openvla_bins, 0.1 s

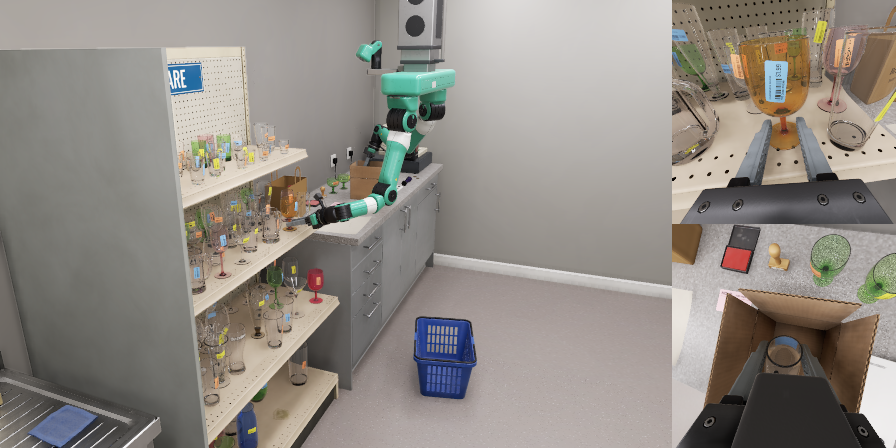R 150 -286 2947, -38 91 17, 20 -10 98, 46. L -178 -5 2167, -84 16 52, 46 -29 84, 35. Base. Camera 1062, -1 -95 -32

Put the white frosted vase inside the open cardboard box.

127 132 129 128 129 125 115 125 128 130 128 128 128 112 128 128 128
